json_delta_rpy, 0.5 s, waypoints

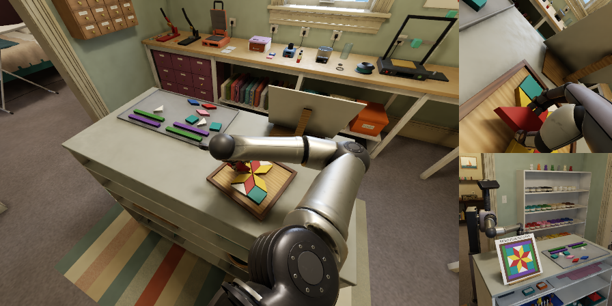R 334 -395 57, 0 -1 -100, -2 -100 1, 30, tips 12 18 104, 20 60 106, 6 60 105, -9 36 47. Base. Head -50 47. Camera 102 -63 555, 44 -52 -73, -77 -64 0

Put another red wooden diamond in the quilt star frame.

{"arm": {"position": {"x": 1.8, "y": 0.8, "z": -11.9}, "rotation": {"roll": 0.2, "pitch": 0.0, "yaw": 0.1}, "grip": 0.19, "thumb": {"thumb_x": 1.1, "thumb_y": 14.1, "thumb_z": -3.1}, "index": {"index_x": -0.7, "index_y": -6.6, "index_z": -1.2}, "middle": {"middle_x": -0.5, "middle_y": -8.3, "middle_z": -2.4}, "ring": {"ring_x": 0.0, "ring_y": 0.0, "ring_z": -0.1}}, "base": {"forward": -0.2, "left": 0.0, "turn_left": 0.0}, "head": {"pan": 0.3, "tilt": 0.0}}
